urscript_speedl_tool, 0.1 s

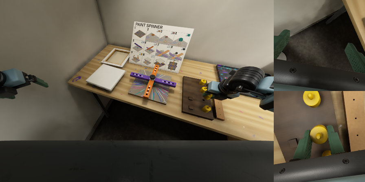R 406 435 296, 11 94 32, 94 1 -35, 30. L -461 312 241, -22 90 38, 86 0 51, 110. Base. Head 0 53. Camera 504, 0 80 60, 100 0 0

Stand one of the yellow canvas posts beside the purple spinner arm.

speedl(in_tool([0.069, -0.158, -0.185, 0.08, -0.07, -0.30]), a=5) # right
rq_move(253) # right
speedl(in_tool([0.000, 0.000, 0.000, 0.00, 0.00, 0.00]), a=5) # left
rq_move(0) # left
set_base([0.000, 0.000, 0.00])
set_head([0.00, 0.00])
